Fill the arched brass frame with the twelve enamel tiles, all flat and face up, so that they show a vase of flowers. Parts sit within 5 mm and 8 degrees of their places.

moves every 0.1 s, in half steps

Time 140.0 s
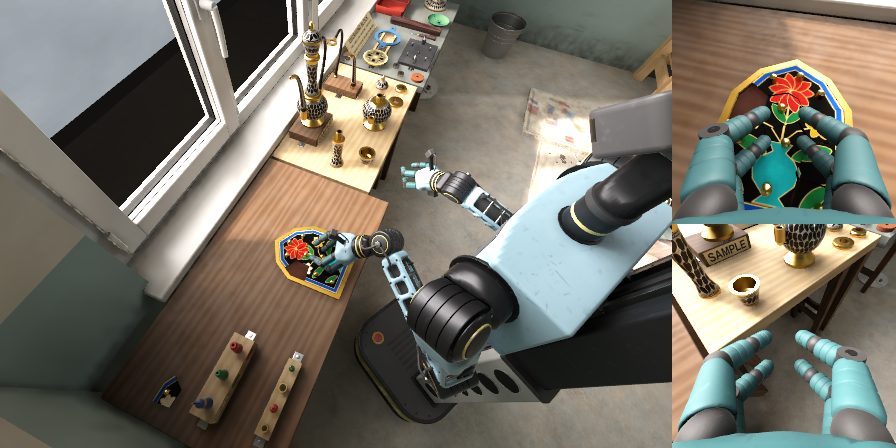C561 R573700412466562571591502542024t519480631i519520631m481520631r481480631e656684335 L500707342427566516521500598029t519523631i519478631m481477631r481523631e570681263

L482450491499502498500
L462440485500504496500i500499500
L430446468498506492500e465514510
L403458457498506490500e446518507
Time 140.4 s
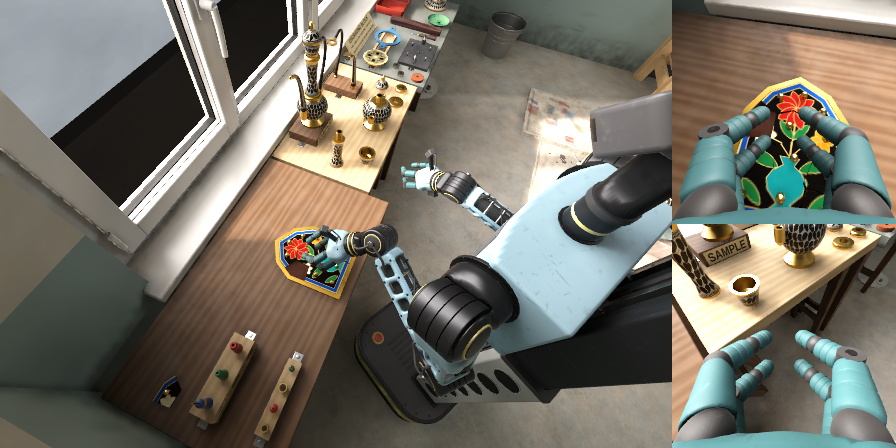C561 R573700412466562571591502542024t519480631i519520631m481520631r481480631e656684335 L493698339429569518524499597029t519523631i519477631m481477631r481523631e568682265

L386470445497508488500e434518504
L379476439497508488500e427516503
L381480434497510488500e423512501
L381482430496510486500e417508497
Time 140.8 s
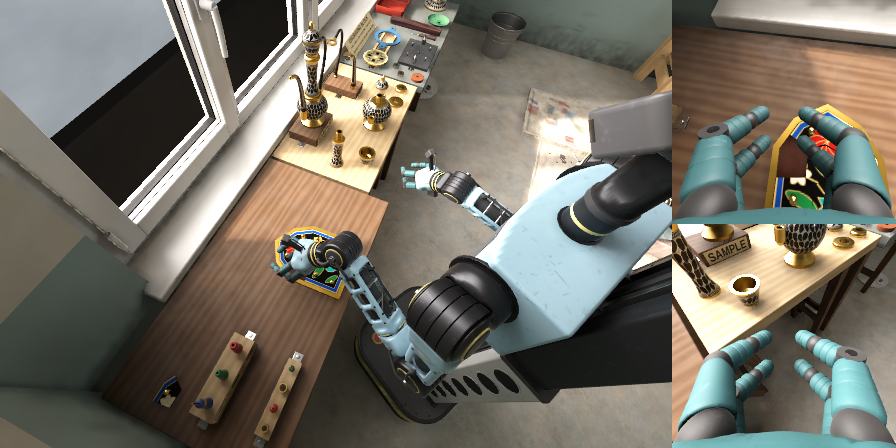C561 R573700412466562571591502542024t519480631i519520631m481520631r481480631e656684335 L474695330435574520529500596029t519523631i519477631m481477631r481523631e557684266

L386486425496510486500e415504493
L387488423496510486500e414498489
L391492418496510486500e416494486
L394494415496510486500e416488482
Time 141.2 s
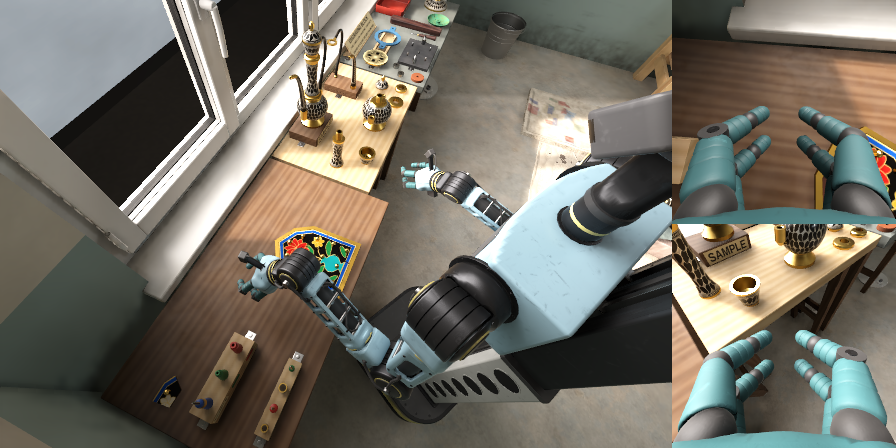C561 R573700412466562571591502542024t519480631i519520631m481520631r481480631e656684335 L456694317443579521534499594029t519523631i519477631m481477631r481523631e543685264

L396496409494510487500
L399496406494510487500
L403498402494510487500
L407498400494510487500
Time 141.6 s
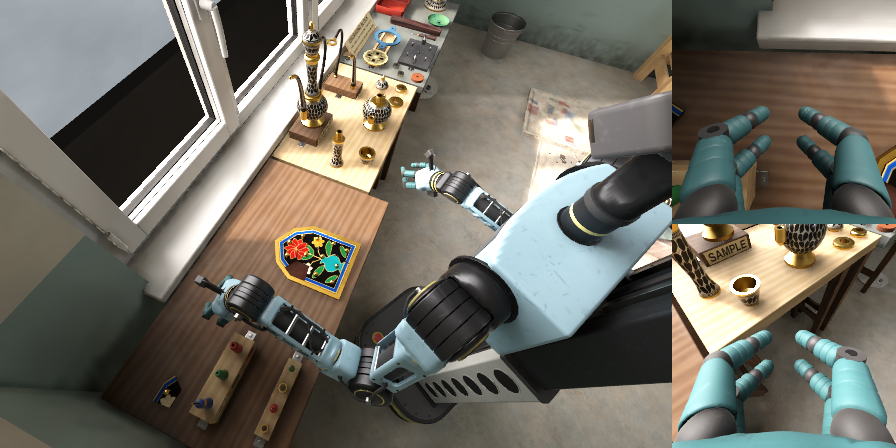C561 R573700412466562571591502542024t519480631i519520631m481520631r481480631e656684335 L439694302451584522540499592029t519523631i519477631m481477631r481523631e529682261

L410498396494510487500
L415500394492508488500e428460468
L418500390492508488500e430454464
L424502388492508488500
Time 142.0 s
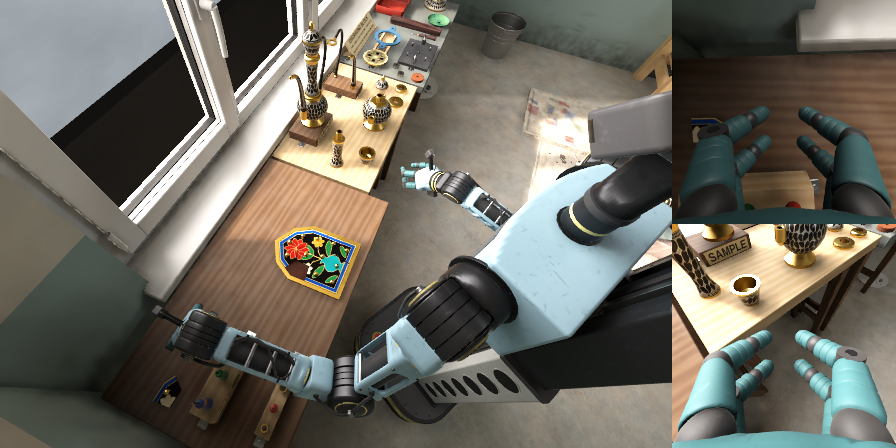C561 R573700412466562571591502542024t519480631i519520631m481520631r481480631e656684335 L425695285459589521545499589029t519523631i519477631m481477631r481523631e517676256

L427506386492510488500
L432512386492510488500
L440520389493508490500
L447526397491508491500
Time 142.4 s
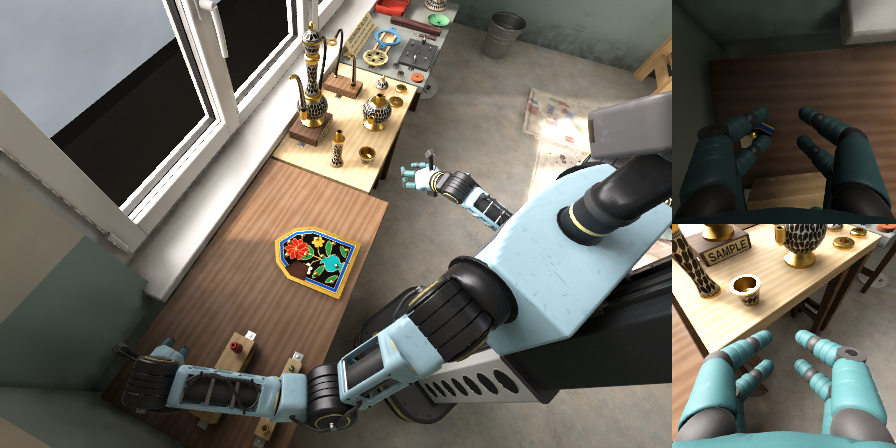C561 R573700412466562571591502542024t519480631i519520631m481520631r481480631e656684335 L413697267467592521550499587029t519523631i519477631m481477631r481523631e507667251

L463538420
L477548447494504496500
L490548474
L497540488
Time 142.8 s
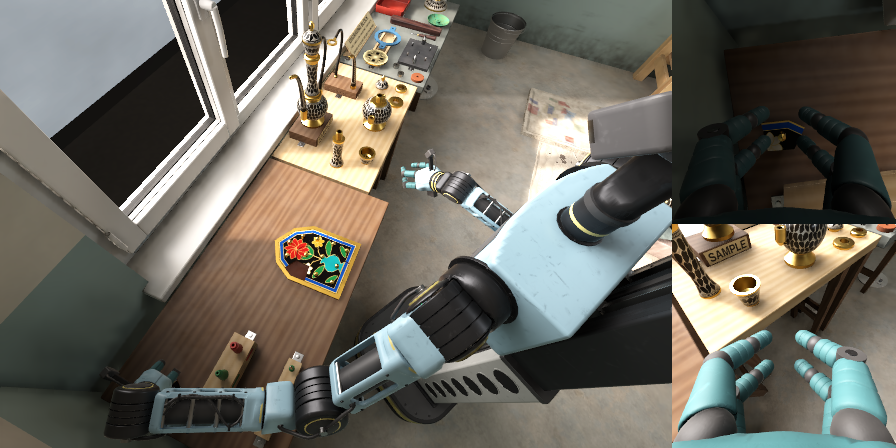C561 R573700412466562571591502542024t519480631i519520631m481520631r481480631e656684335 L409704258470593519552499585029t519523631i519477631m481477631r481523631e502662250

L500524496
hold
hold
hold
hold
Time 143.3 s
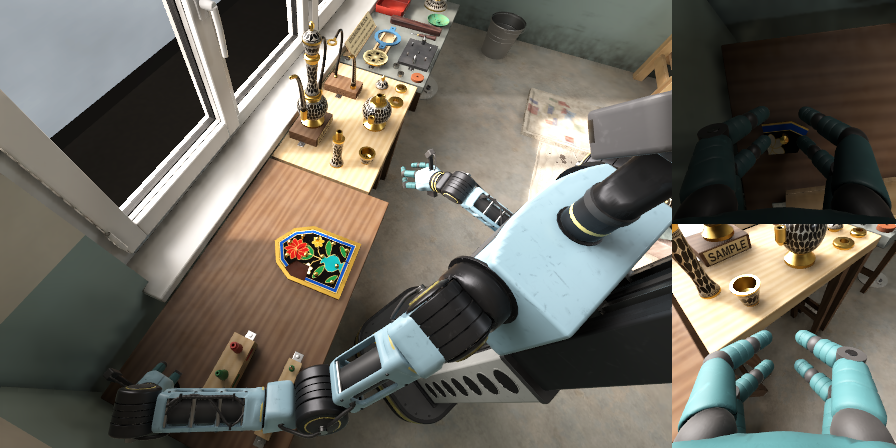C561 R573700412466562571591501542024t519480631i519520631m481520631r481480631e656684335 L409707258470593519552500585029t519523631i519477631m481477631r481523631e502662250

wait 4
L504498500
hold
hold
hold
L504508500t500495500i500505500m500505500r500495500
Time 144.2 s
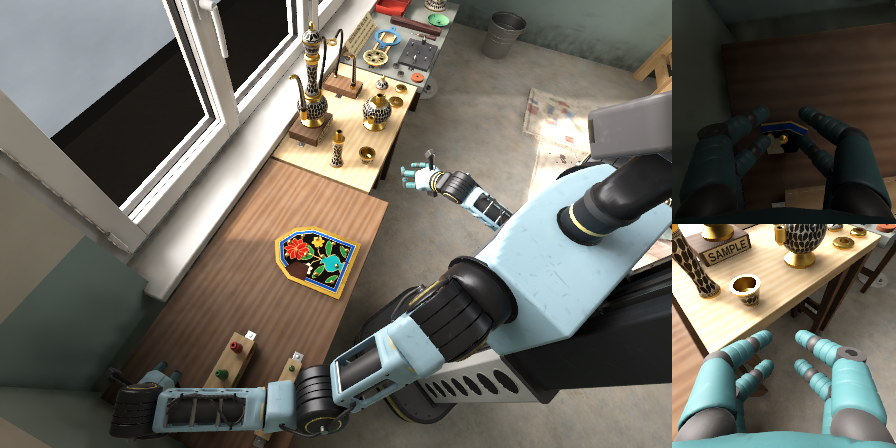C561 R573700412466562571591501542024t519480631i519520631m481520631r481480631e656684335 L409707258470593519552500585029t519523631i519477631m481477631r481523631e502662250

L504516500
L504520500t500495500i500505500m500505500r500495500
L504516498t500495500i500505500m500505500r500495500
Lt500495500i500505500m500505500r500495500
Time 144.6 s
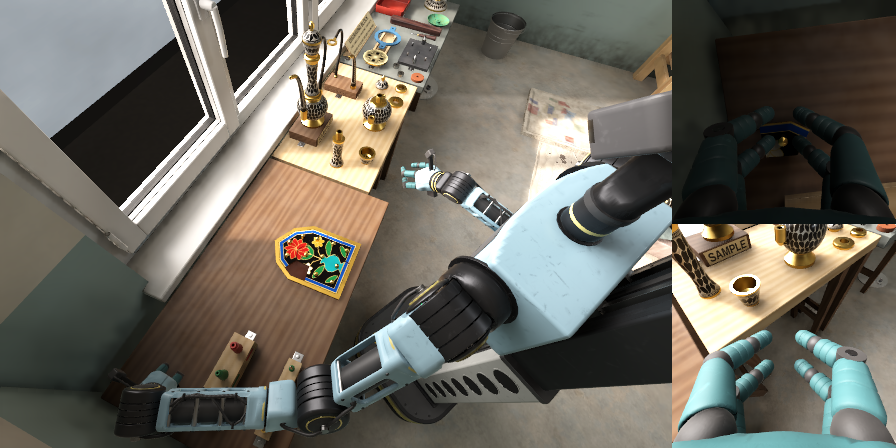C561 R573700412466562571591501542024t519480631i519520631m481520631r481480631e656684335 L410710258470593519552500585017t519516631i519483631m481483631r481517631e503663251

L502504499t500495500i500505500m500505500r500495500
Lt500495500i500505500m500505500r500495500
Lt500495500i500505500m500505500r500495500
Lt500495500i500505500m500505500r500495500
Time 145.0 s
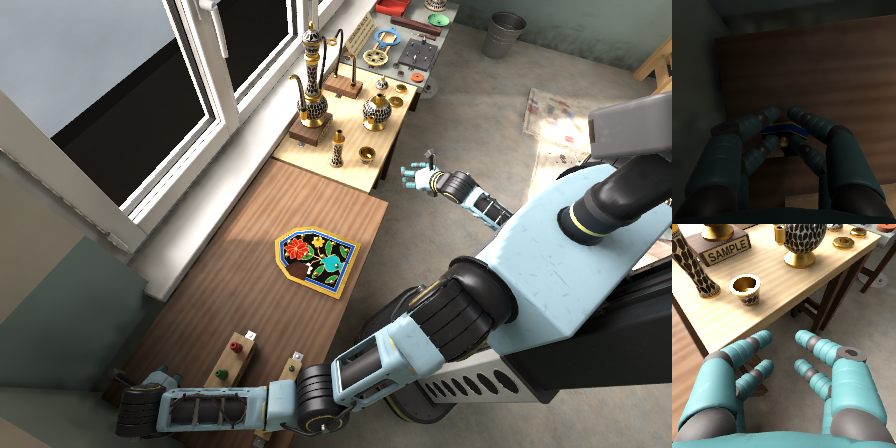C561 R573700412466562571591502542024t519480631i519520631m481520631r481480631e656684335 L410710258470593519552500585007t519511631i519488631m481487631r481513631e503663251

Lt500495500i500505500m500500499r500499500
Lt500495500i500505500m500500499r500500499
Li500505500r500500499
Lt500498499i500505498m500508498r500493498
Lt500498498
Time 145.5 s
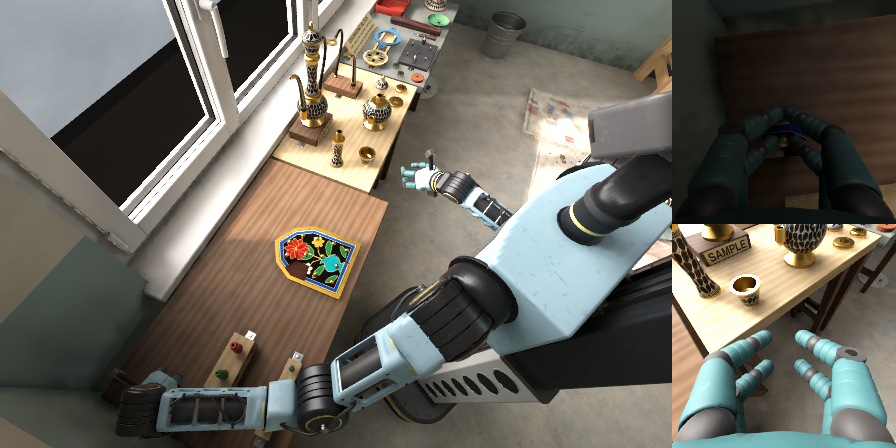C561 R573700412466562571591501542024t519480631i519520631m481520631r481480631e656684335 L410710258470593519552500585000t519506631i519493632m481488631r481512631e503663251

Li500504497
Lr500493498
L503498501t500498499i500503498
L503496501
L503492501
L502484499
L502476499
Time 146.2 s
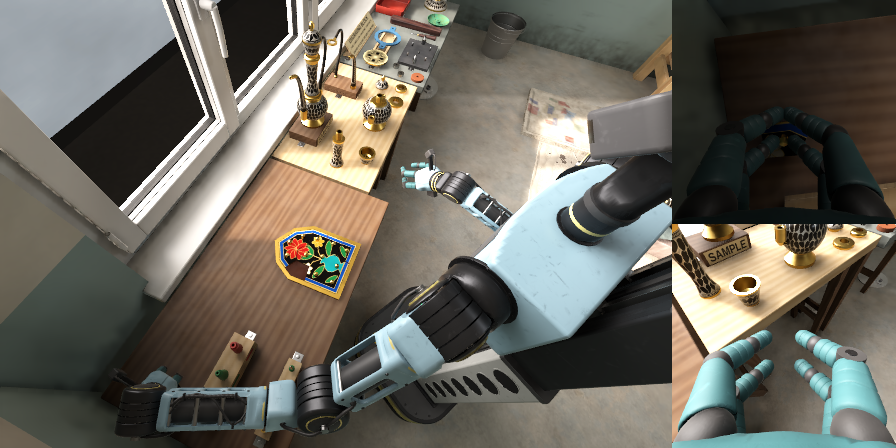C561 R573700412466562571591501542024t519480631i519520631m481520631r481480631e656684335 L410710258470593519552500585000t519506630i519493630m481488632r481512632e503663251

L502470499
L502470499
L504472498
L502476499
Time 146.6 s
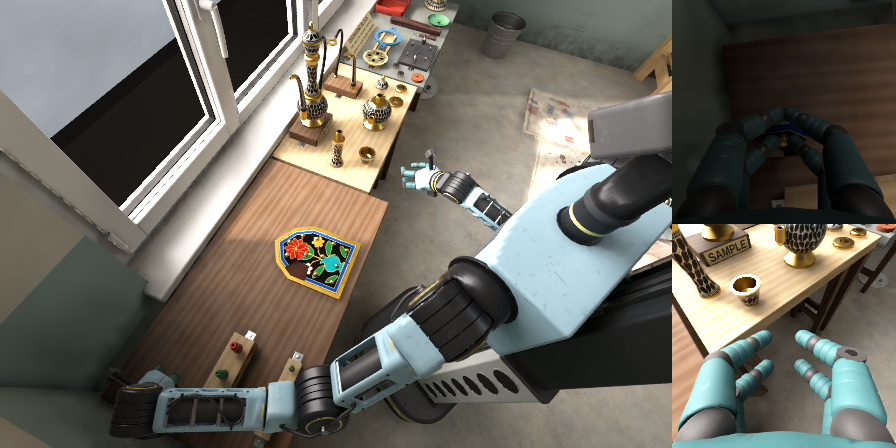C561 R573700412466562571591501542024t519480631i519520631m481520631r481480631e656684335 L410706258470593519552500585000t519506630i519493630m481488632r481512632e503662250

hold
hold
hold
hold
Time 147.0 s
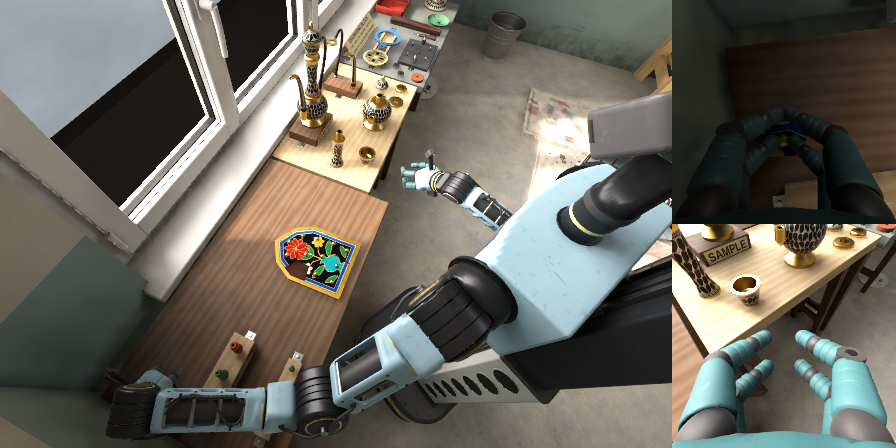C561 R573700412466562571591501542024t519480631i519520631m481520631r481480631e656684335 L410704258470593519552500585000t519506630i519493630m481488632r481512632e502662250

L506482504500496500500
L509468509500492500500
L516456521500484500500
L523454536500474500500
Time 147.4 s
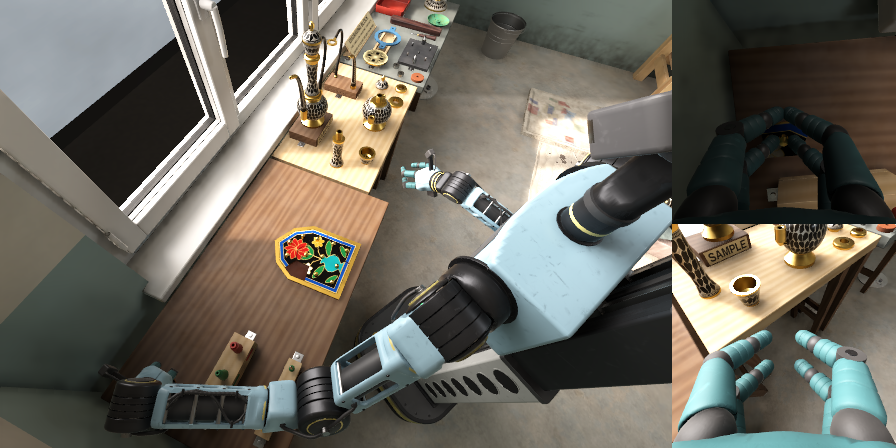C561 R573700412466562571591501542024t519480631i519520631m481520631r481480631e656684335 L410700259469593517549500587000t519506630i519493630m481488632r481512632e503662250

L530464550500466500500
L534476559500458500500
L538488564500454500500e524532524
L539492566500454500500
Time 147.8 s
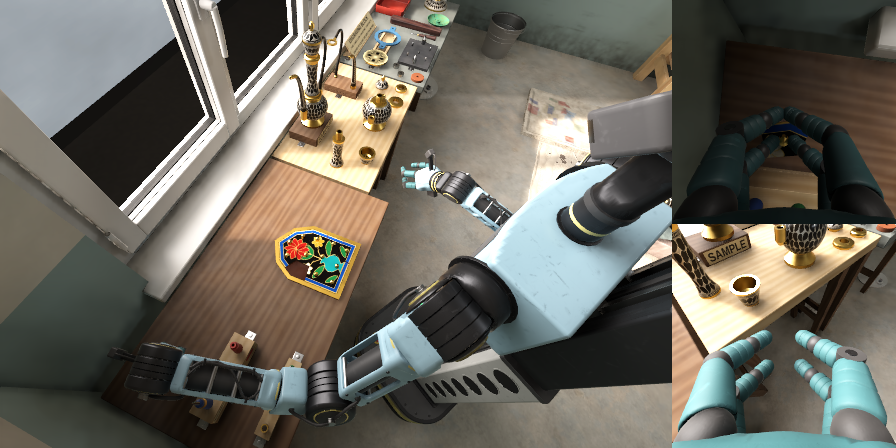C561 R573700412466562571591501542024t519480631i519520631m481520631r481480631e656684335 L416696269465593509526501597000t519506630i519493630m481488632r481512632e507667253

L540494567502454499500
L540494567502454499500
L542494567502452499500
L542494567500452500500
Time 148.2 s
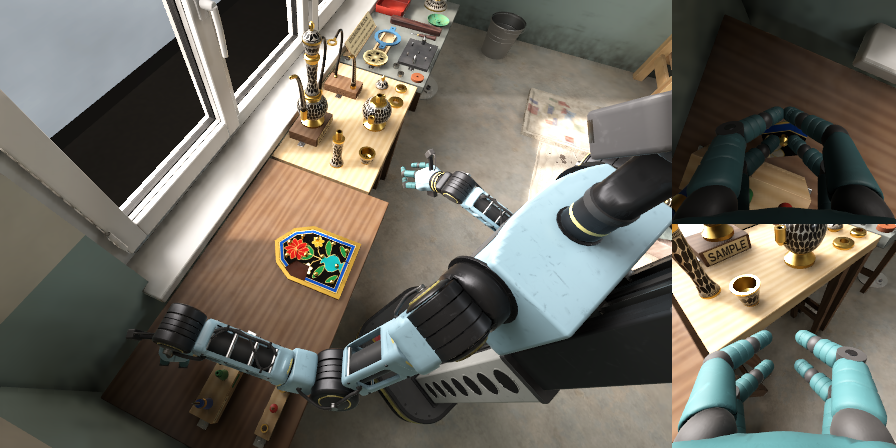C561 R573700412466562571591501542024t519480631i519520631m481520631r481480631e656684335 L422695279465594500499500600000t519506630i519493630m481488632r481512632e510672259

L542494567500452500500
L542494567500452500500
L542494567500452500500
L542494567500454500500e506510550
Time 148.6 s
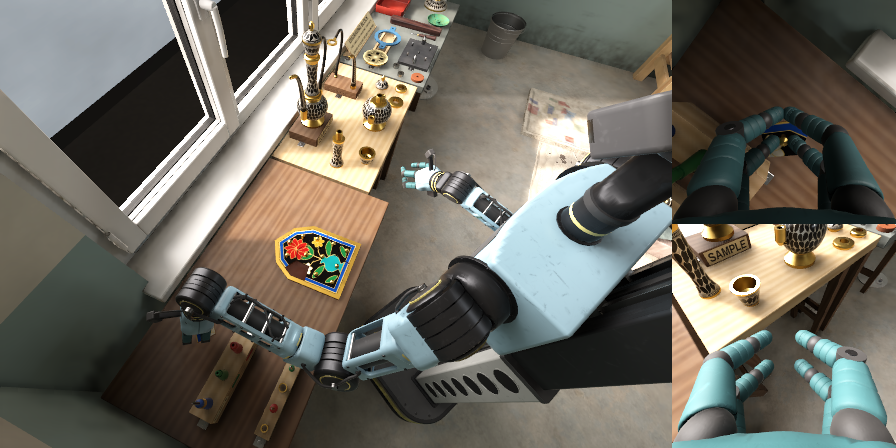C561 R573700412466562571591501542024t519480631i519520631m481520631r481480631e656684335 L428695289465593491476500597000t519506630i519493630m481488632r481512632e512675267

L540494563500456500500e505506548
L539494559500458500500e504504547
L534494550500464500500
L528494542500470500500
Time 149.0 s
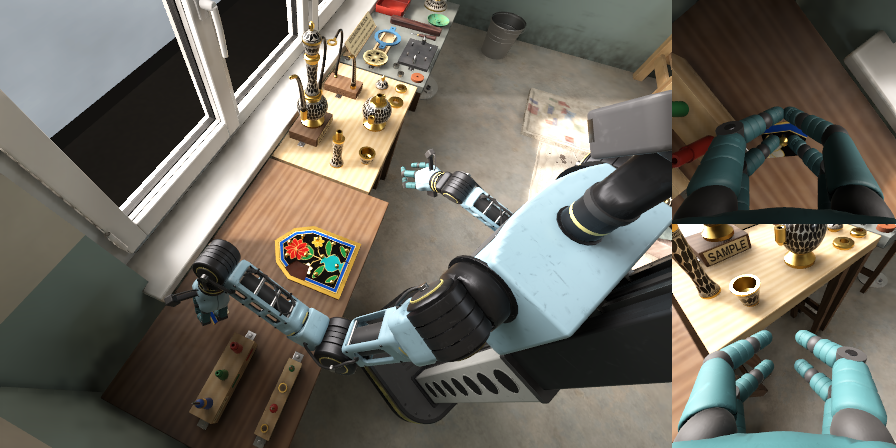C561 R573700412466562571591501542024t519480631i519520631m481520631r481480631e656684335 L435694299469593482451500587000t519506630i519493630m481488632r481512632e512676275

L523496531500478500500
L516496521502484499500
hold
hold
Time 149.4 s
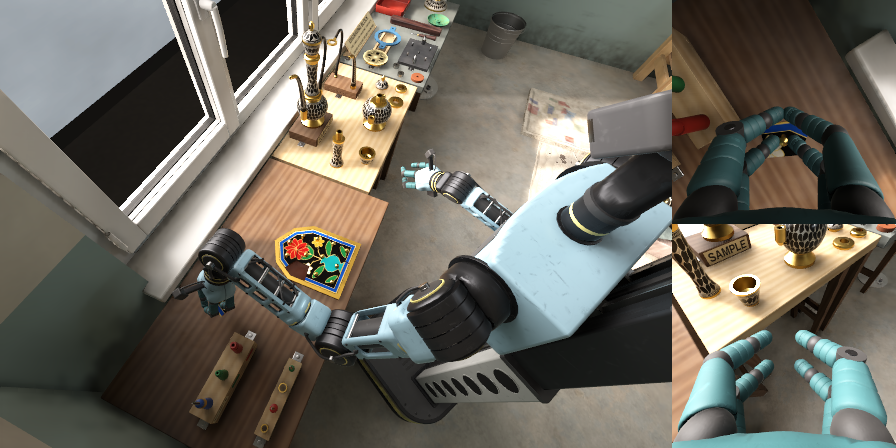C561 R573700412466562571591501542024t519480631i519520631m481520631r481480631e656684335 L437694303470593480444500583000t519506630i519493630m481488632r481512632e513676279

L503498501
L503498501
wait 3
B502495500
B506484500
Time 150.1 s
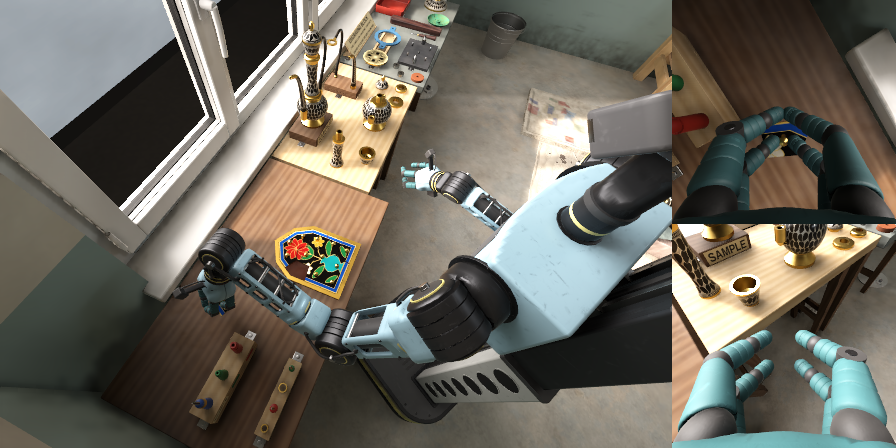C561 R573700412466562571591501542024t519480631i519520631m481520631r481480631e656684336 L437694303471594480444500583000t519506630i519493630m481488632r481512632e513676280

B511470500
B516457500
B519448500
B521443500
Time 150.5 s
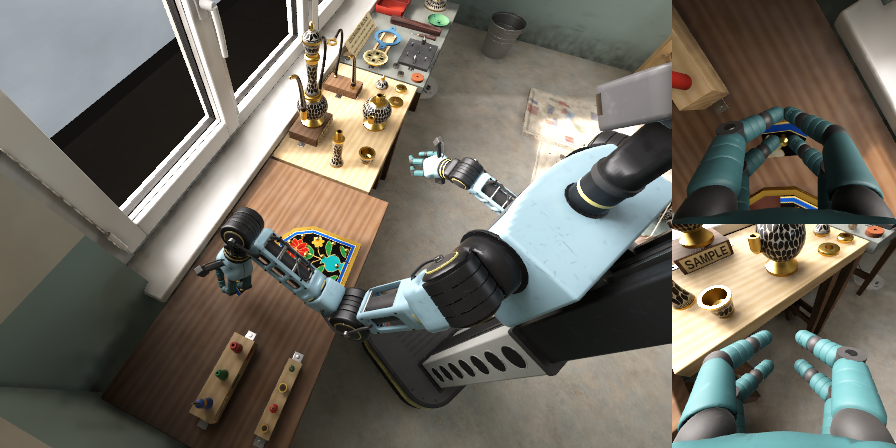C561 R583700427466562571591501542024t519480631i519520631m481520631r481480631e666684350 L447694318471594480444500583000t519506630i519493630m481488632r481512632e523676295

B521443500
B520448500
B516456500
B512467500
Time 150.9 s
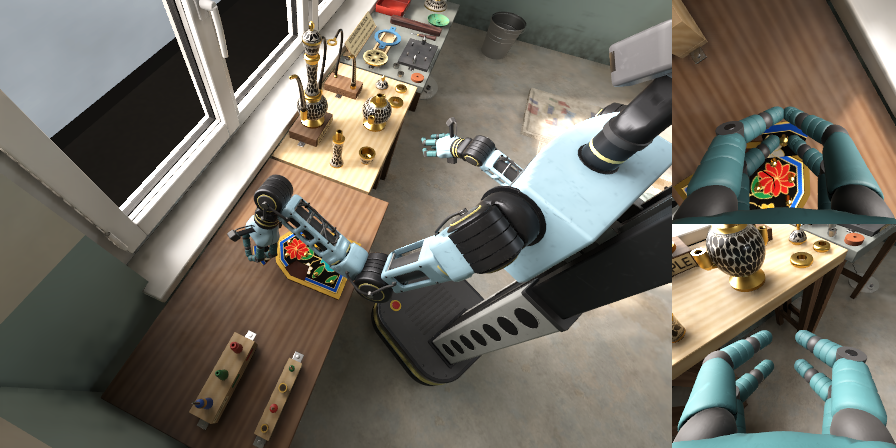C561 R595700445466562571591502542024t519480631i519520631m481520631r481480631e679684370 L459694336470593480444500583000t519506630i519493630m481488632r481512632e536676314

B507481500
hold
hold
hold
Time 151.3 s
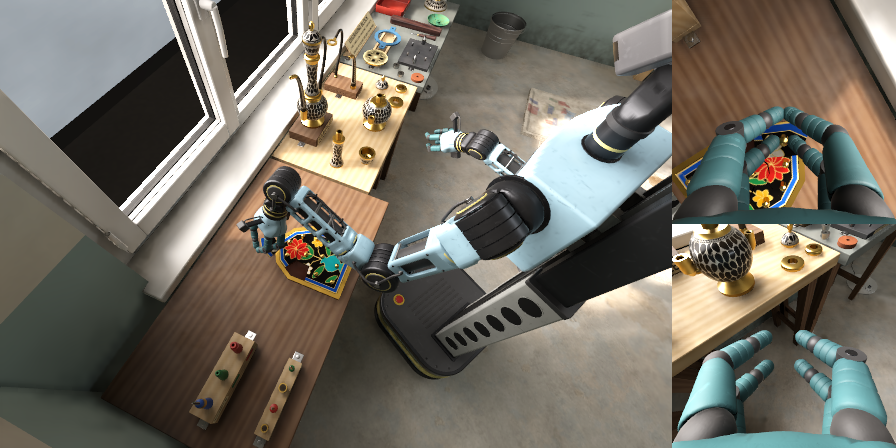C561 R599700450466562571591502542024t519480631i519520631m481520631r481480631e682684374 L463694342471594480444500583000t519506630i519493630m481488632r481512632e538676318

hold
hold
hold
hold
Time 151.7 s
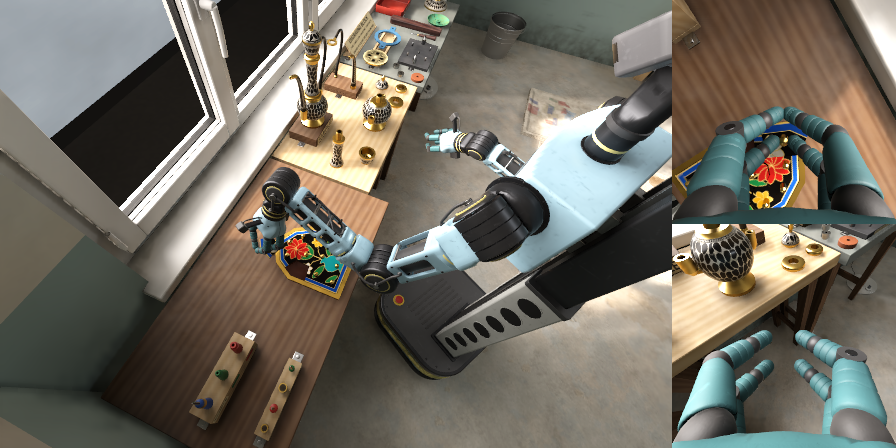C561 R598700451466562571591502542024t519480631i519520631m481520631r481480631e682684374 L462694342471594480444500583000t519506630i519493630m481488632r481512632e538676318

hold
L511500495500494500500
L521504488500488500500
L536508479500478500500e530516508
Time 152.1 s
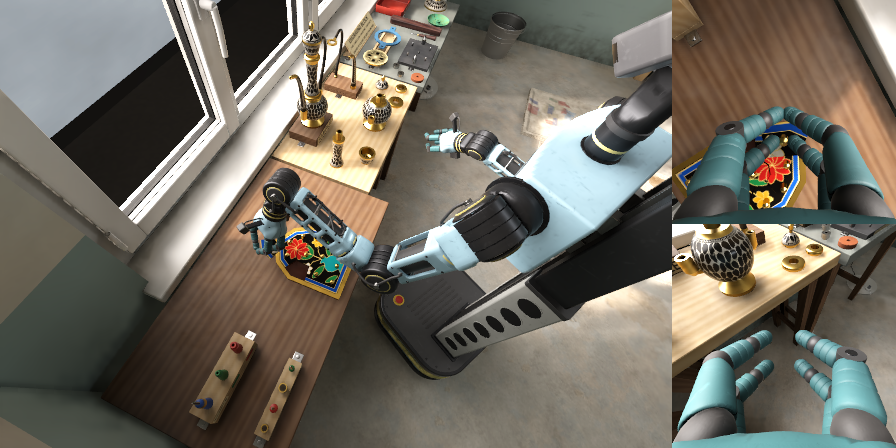C561 R598700450466562571591501542024t519480631i519520631m481520631r481480631e682684374 L463694341471594480443500582000t519506630i519493630m481488632r481512632e539676318

L548512471500470500500e546522518
L561516465500462500500e562526533
L570520461500456500500e572526541
L572520460498454501500e576522550
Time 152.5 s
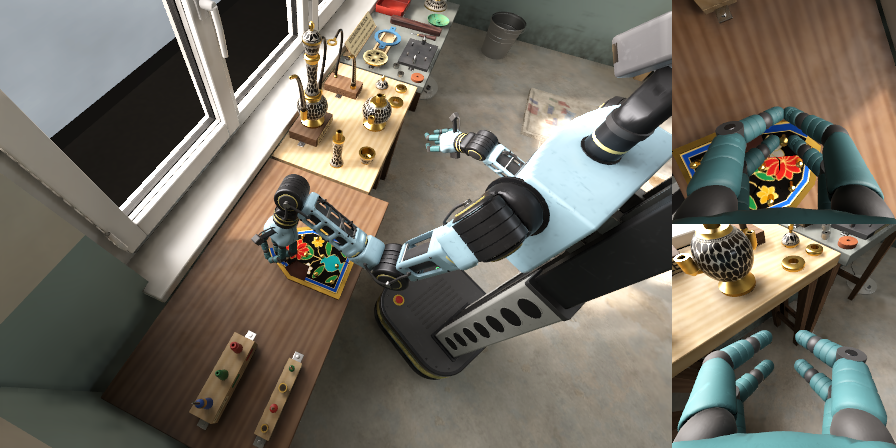C561 R598700450466562571591501542024t519480631i519520631m481520631r481480631e682684374 L472697336475594475428499569000t519506630i519493630m481488632r481512632e548680322

L570522461498456501500e575514553
L557530467497464499500e568508552
L544540475499474498500e558502544
L528540485499484498500e543500535
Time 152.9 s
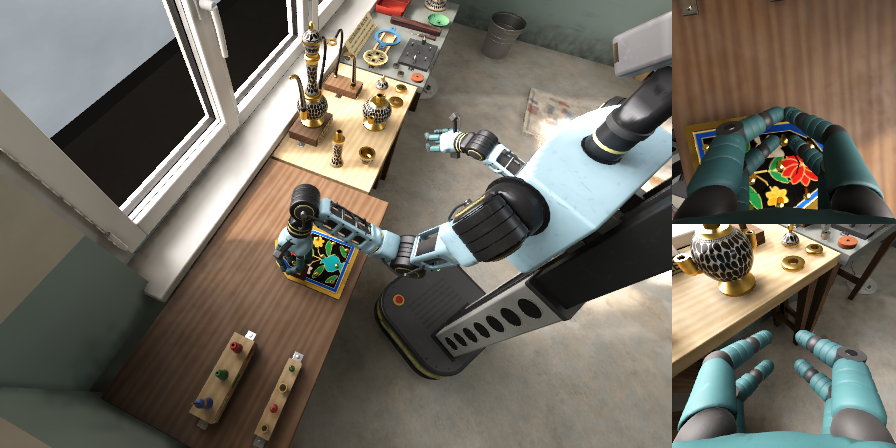C561 R598700450466562571591502542024t519480631i519520631m481520631r481480631e682684374 L481702330481594470415499552000t519506630i519493630m481488632r481512632e559682330

L516534492e530498526
L507522497
hold
hold
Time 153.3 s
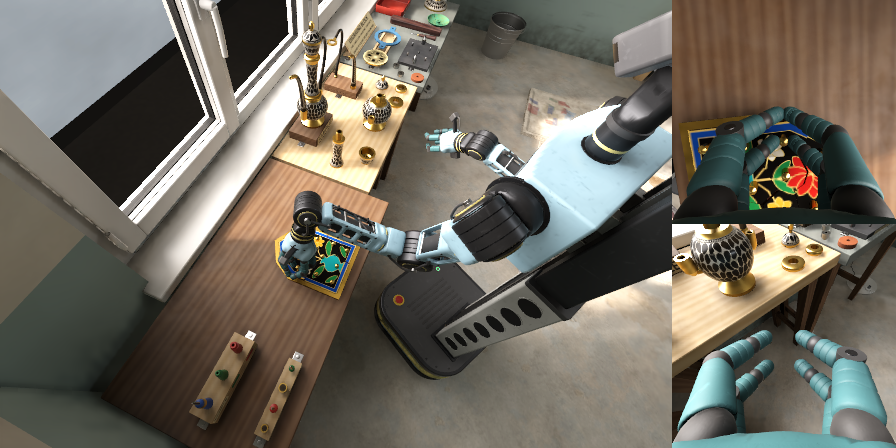C561 R598700450466562571591502542024t519480631i519520631m481520631r481480631e682684374 L483707329482594469413500549000t519506630i519493630m481488632r481512632e563682333

hold
hold
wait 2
L501498502e502498508
L501500502498502501500e504496514
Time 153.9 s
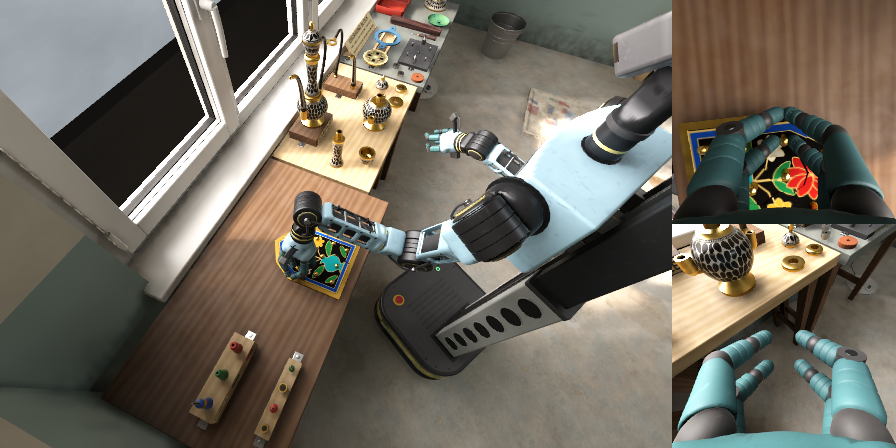C561 R598700450466562571591502542024t519480631i519520631m481520631r481480631e682684374 L483707329482594469413500549000t519506630i519493630m481488632r481512632e563682333

L501504502e507496519
L501506502e507496519
L502508499
L502506499
